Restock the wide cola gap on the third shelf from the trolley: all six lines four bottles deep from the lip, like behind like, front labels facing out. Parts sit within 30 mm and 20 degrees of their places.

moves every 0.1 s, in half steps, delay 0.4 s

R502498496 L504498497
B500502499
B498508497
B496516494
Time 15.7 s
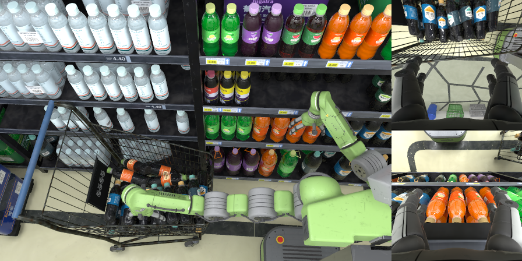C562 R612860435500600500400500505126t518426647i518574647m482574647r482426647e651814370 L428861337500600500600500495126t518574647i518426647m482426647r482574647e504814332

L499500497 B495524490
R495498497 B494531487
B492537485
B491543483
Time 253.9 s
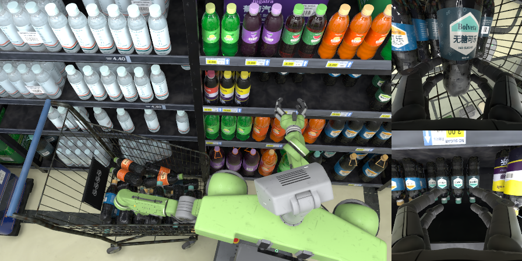C562 R583810441507525597400499507060t518462646i518538646m482537646r482463646e601839321 L425926353540591496591460495055t519536646i518465646m482465646r482536646e474853339

R456520488495468496500t500486500i500515500m500515500r500485500 L507484519508532502500
R444526484496458499500t500484500i500517500m500517500r500483500 L508480523510542503500
R439534479496448501500 L509478527510552503500
R441538475498442501500m500507500r500493500 L510476530510558503500
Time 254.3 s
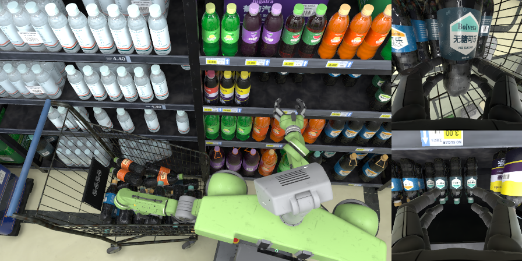C562 R581811440503526597400500503064t518459646i518540646m482540646r482461646e601839321 L425926354540592495591460490055t519536646i518465646m482465646r482536646e474853340

R446542470500440500500 L512476532510560503500
R449546467504440501500 L512478532508558502500
R452552464507440506500 L512478532504558499500
R457556459510442509500 L512478530502558499500
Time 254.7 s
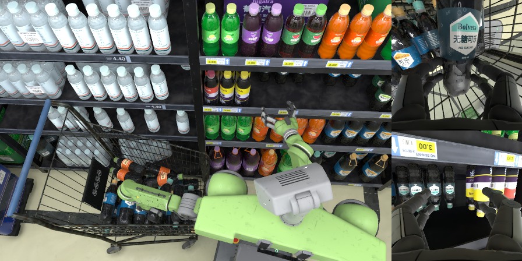C562 R568817437473529592404501472099t518442646i518558647m482557647r482443647e603842318 L426923359535593487584463459055t519536646i518465646m482465646r482536646e477853342

R460558458514446510500 L512476530502560499500
R462554458516454511500 L514478531501560496500
R470544465514466508500 L514480531499558496500
R480532476511478505500 L514480531497558495500
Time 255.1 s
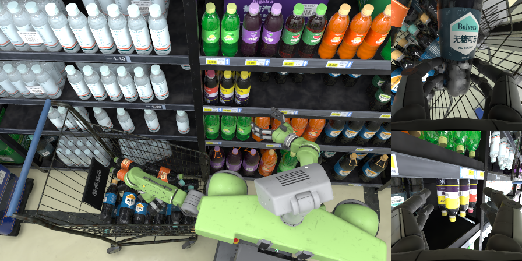C562 R556828430437526573424501435101t518442646i518559646m482559647r482441647e605845316 L428919366526594477559466427055t519536646i518465646m482465646r482536646e481854346

R488518484505488504500 L514480531495558496500e514494516
L514480531493558496500e514492516
R499500496500498500500 L515478529491558493500e514492516
L515480527490558493500e514498516
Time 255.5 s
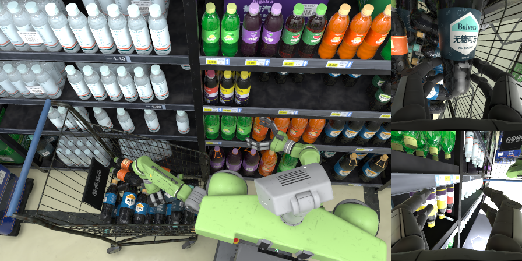C562 R548838422417515554446505416101t518442646i518559646m482559647r482441647e606852315 L431915373515593467522465409055t519536646i518465646m482465646r482536646e485855349

L517478530487556494500e516500517
L519478530485556494500e517498515
R503498497 L517478528483556495500e519496514
L517478528481556495500e520500512
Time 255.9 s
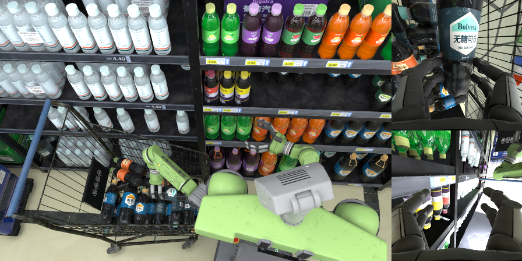C562 R546839421415513552449505414101t518442646i518559646m482559647r482441647e606852314 L433911379501591458481459411055t519536646i518465646m482465646r482536646e488855352

L520476526478554496500e520504512
L522474527476554497500e523504508
L524474525476554497500
L527476524474554497500
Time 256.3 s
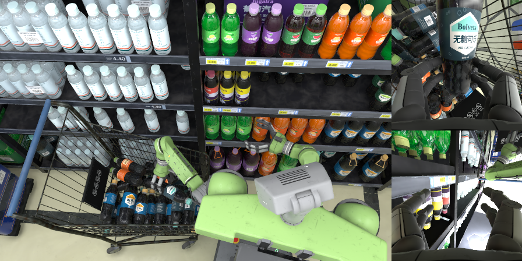C562 R546839421415514551449505414101t518442646i518559646m482559647r482441647e606852314 L436907385484586451446451432055t519536646i518465646m482465646r482536646e493855355

L527474522471552498500
L529472523470550502500
L533470522468550503500
L536470520468550503500
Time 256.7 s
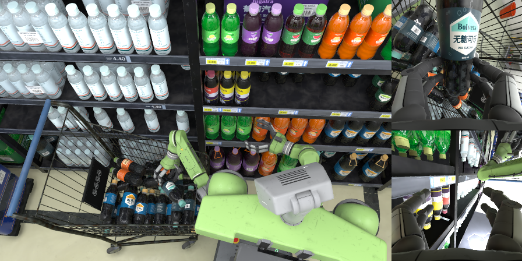C562 R546839421415514551449505414101t518442646i518559646m482559647r482441647e606852314 L440903391465577447425443467055t519536646i518465646m482465646r482536646e498856356

L540470520465548505500
L543470518464548509500
L547468519466548511500
L551468518465546513500
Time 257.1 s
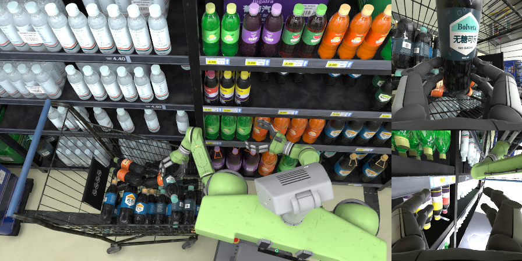C562 R546839421415514552449505414101t518442646i518559646m482559647r482441647e606852314 L447896397441563449422440515055t519536646i518465646m482465646r482536646e505859354

L555468518467546516500
L558468516466546517500
L564468516467548520500
L568468517471546521500
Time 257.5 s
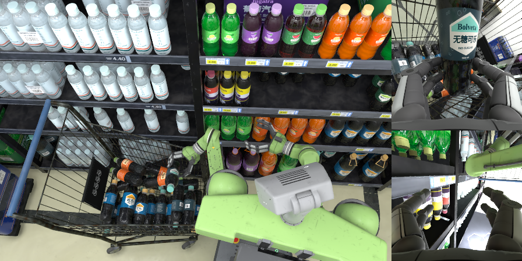C562 R546839421415514551449505414101t518442646i518559646m482559647r482441647e606852314 L454891401423549458436442550055t519536646i518465646m482465646r482536646e509861351

L572470516475548524500
L576470517476548527500
L580474518478550525500
L584476519480550526500
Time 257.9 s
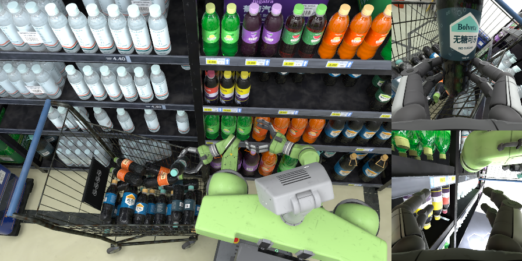C562 R546839421415514551449505414101t518442646i518559646m482559647r482441647e606852314 L468883407406528482470453583055t519536646i518465646m482465646r482536646e513863342

L588480520483552524500
L589482523485554523500
L592484526488556520500
L596488529489556518500
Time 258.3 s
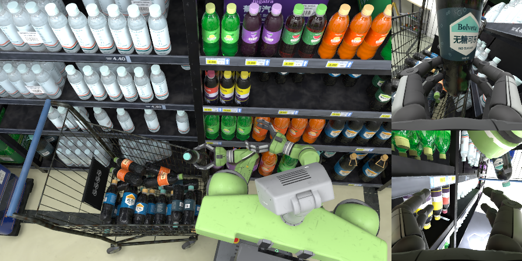C562 R546839421415514551449505414101t518442646i518559646m482559647r482441647e606852315 L483878411401512510505463593055t519536646i518465646m482465646r482536646e513864336

L600492534489556516500
L604494535490556514500
L601492532492552512500
L590492527492546512500
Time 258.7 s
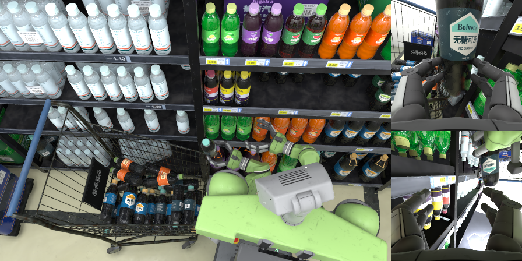C562 R546839421415513551449505414101t518442646i518559646m482559647r482441647e606852315 L505875419414499551550478584055t519536646i518465646m482465646r482536646e509863329

L567494519493536509500
L547494511496526505500
L525496507499514502500
L510498503
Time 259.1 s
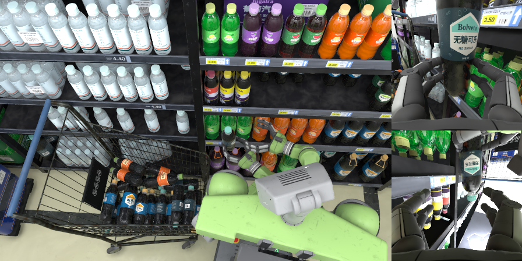C562 R546839421415513551449505414101t518442646i518559646m482559647r482441647e606852315 L524874426436496576576489564055t519536646i518465646m482465646r482536646e508863328

L500498500500502500500
hold
hold
hold
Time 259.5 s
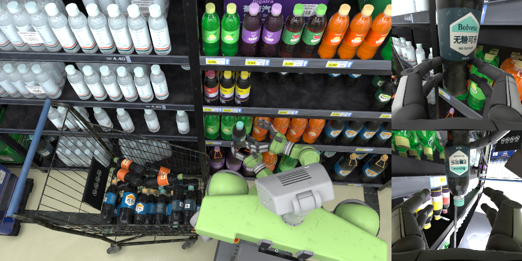C562 R546839421415513551449505414101t518442646i518559646m482559647r482441647e606852315 L533873429449496586586494551055t519537646i518465646m482465646r482536646e507862328

L501496498
hold
L501496496499500502500
hold
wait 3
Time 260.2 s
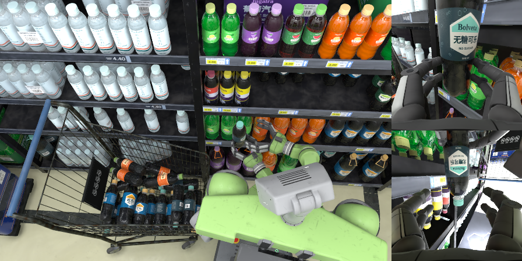C562 R546839421415513551449505414101t518442646i518559646m482559647r482441647e606852315 L533873429449496586586494551055t519537646i518465646m482465646r482536646e506862327

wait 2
R481502509505498505500t500507501i500497500m500498500r500502500
R461506522510494509500t500513501i500492500m500492500r500508500
R451506528510494509500t500514500i500487500m500488500r500512500
R454504524509498507500t500507500i500487500m500488500r500512500
R459502520i500488500m500488500r500512500 L499496498502500501500
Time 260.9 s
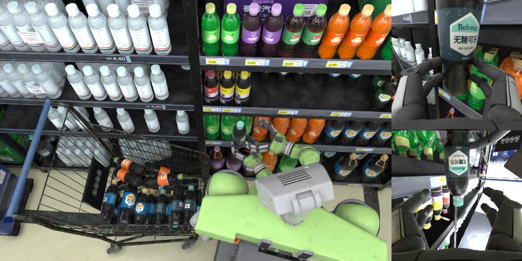C562 R545840422415512551449505414099t518443646i518558646m482559647r482442647e606853315 L533873429449496586586495551055t519537646i518465646m482465646r482536646e506862327

R467500516t500501500i500488500m500488500r500512500
R479500507500500500500t500504500i500488500m500488500r500512500
Rt500506500i500500501m500488500r500512500
R501498498t500509500i500502500m500488500r500512500
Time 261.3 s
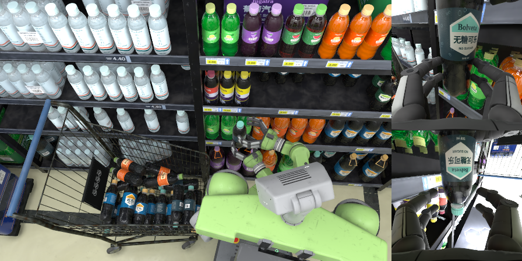C562 R536841427413505549451508413073t518456647i518545646m482546647r482454647e604854321 L533873429449496586586495551055t519537646i518465646m482465646r482536646e506862327

Rt500512500i500503500m500488500r500512500
Rt500512500m500488500r500512500
Rt500499500m500488500r500512500
Rt500507498i500490499m500490497r500508498
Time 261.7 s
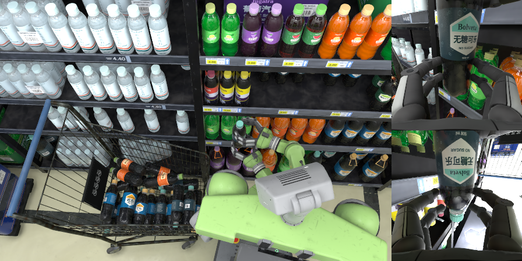C562 R532841429413505549451508413062t518460647i518539647m482532647r482468647e603854324 L533873429449496586586494551055t518537646i518465646m482465646r482536646e506862327

Rt500522493i500470493m500472487r500524488
Rt500536486i500454483m500457475r500540475
Rt500539483i500449478m500453470r500543471 Lr500450479
R501498498i500450479m500454472r500541473
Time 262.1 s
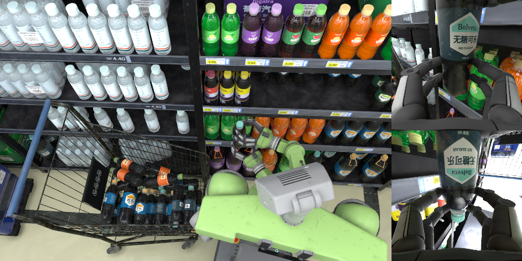C562 R533841429413505549451508413059t518465647i518541647m482524648r482480648e603854324 L533873429449496586586494551055t519536646i518465646m482465646r482536646e506862327

R501496496
R501492496r500540475
R501490496t500537485
hold
